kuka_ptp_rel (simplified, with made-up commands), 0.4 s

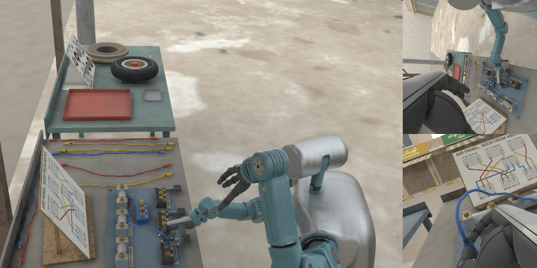R joints 35 15 -33 106 27 -50 73, 568 7 924, 16 85 -50, 98 -18 0, 2, tips 18 35 106, 19 58 108, 6 45 63. L joints 149 54 -70 83 125 -102 -49, 388 277 1392, 58 5 -81, 0 100 6, 96, tips 15 12 123, 21 -106 124, 4 -106 125. Torso joints 263. Base. Camera 388 1307 2153, 6 -87 -49, -99 -10 7

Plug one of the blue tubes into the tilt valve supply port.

R: PTP_REL {A1 -0.09, A2 -0.14, A3 -0.11, A4 -0.26, A5 -0.16, A6 0.26, A7 -0.06}
R: GRIP(0.0)
